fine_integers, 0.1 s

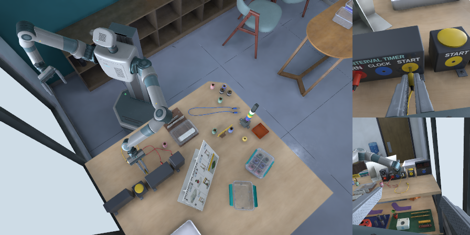R 411 -331 309, 50 84 -21, 78 -54 -33, 128. L 744 471 55, 42 60 -68, 82 -57 0, 13. Base. Camera 977 819 1786, -38 -14 -91, -32 95 -2
41084,-33052,30892,-18481,-6719,-12301,12800,74379,47088,5544,-22842,-12028,-9976,1257,0,0,0

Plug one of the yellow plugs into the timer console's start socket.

41062,-33102,30886,-18477,-6727,-12309,12800,75356,48503,5576,-22829,-12016,-10010,0,14,-2,-1
